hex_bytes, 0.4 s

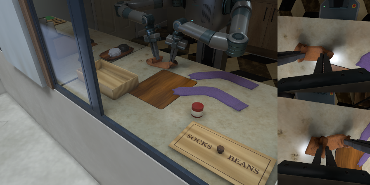R 86 681 1421, 20 95 -24, 55 -31 -77, 15. L 182 675 1355, -15 97 18, 87 22 -44, 4. Base. Camera 726, -3 56 83, 100 6 0

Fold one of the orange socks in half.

7F88147927EB7FC7D6C428037F77EB80B8157FAFFF800800800
